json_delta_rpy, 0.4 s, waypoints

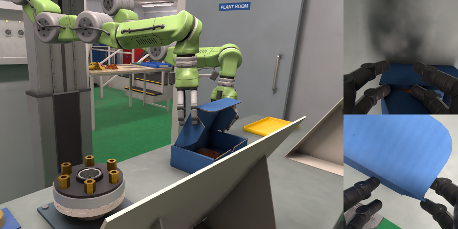R 672 -42 1045, 8 6 -100, 55 -84 0, 56, tips 18 -35 147, 18 36 147, -18 36 147, -18 -35 147. L 662 183 963, 0 -10 -99, 100 3 0, 30, tips 18 23 146, 18 -23 147, -18 -22 146, -18 23 146. Base. Camera 1106 -683 1269, -59 76 -27, 78 62 5

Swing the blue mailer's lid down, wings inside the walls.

{"right": {"position": {"x": 4.3, "y": 0.8, "z": -3.9}, "rotation": {"roll": -0.6, "pitch": 0.2, "yaw": 0.0}, "grip": 0.32, "thumb": {"thumb_x": 0.3, "thumb_y": 1.0, "thumb_z": 0.0}, "index": {"index_x": 0.0, "index_y": -7.0, "index_z": -1.0}, "middle": {"middle_x": 0.0, "middle_y": -0.2, "middle_z": -0.4}, "ring": {"ring_x": 0.0, "ring_y": -0.3, "ring_z": 0.0}}, "left": {"position": {"x": -4.5, "y": -1.1, "z": -16.0}, "rotation": {"roll": 2.5, "pitch": 0.3, "yaw": 0.0}, "thumb": {"thumb_x": 0.0, "thumb_y": -0.8, "thumb_z": 0.1}, "index": {"index_x": 0.0, "index_y": -0.3, "index_z": -0.1}, "middle": {"middle_x": 0.0, "middle_y": -17.9, "middle_z": 4.9}, "ring": {"ring_x": 0.0, "ring_y": 7.9, "ring_z": 1.9}}, "base": {"forward": 0.1, "left": 0.1, "turn_left": 0.0}}
